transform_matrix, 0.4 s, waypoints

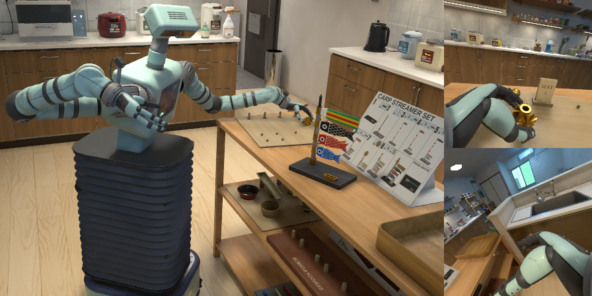R 296 -477 343, 72 56 -39, 53 -82 -21, 81, tips 13 -10 103, 18 89 104, 3 90 105. L 602 545 35, 62 -48 -62, -60 -80 0, 44, tips 12 -11 104, 20 -67 106, 6 -67 105. Base. Camera 748 -1523 732, -24 89 -39, 96 27 3
right matrix: 0.443 0.528 0.725 0.296 0.056 -0.823 0.565 -0.477 0.894 -0.210 -0.395 0.343; gripper: 0.081; thumb: 0.013 -0.010 0.103; index: 0.018 0.089 0.104; middle: 0.003 0.090 0.105
left matrix: 0.494 -0.605 0.625 0.602 -0.374 -0.796 -0.476 0.545 0.785 0.002 -0.619 0.035; gripper: 0.044; thumb: 0.012 -0.011 0.104; index: 0.020 -0.067 0.106; middle: 0.006 -0.067 0.105
base: 0.000 0.000 0.000

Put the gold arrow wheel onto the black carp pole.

right matrix: 0.444 0.528 0.724 0.296 0.055 -0.823 0.565 -0.477 0.894 -0.211 -0.395 0.343
left matrix: 0.494 -0.604 0.625 0.606 -0.373 -0.797 -0.475 0.543 0.785 0.002 -0.619 0.032; gripper: 0.042; thumb: 0.013 -0.013 0.104; index: 0.020 -0.066 0.106; middle: 0.006 -0.066 0.105
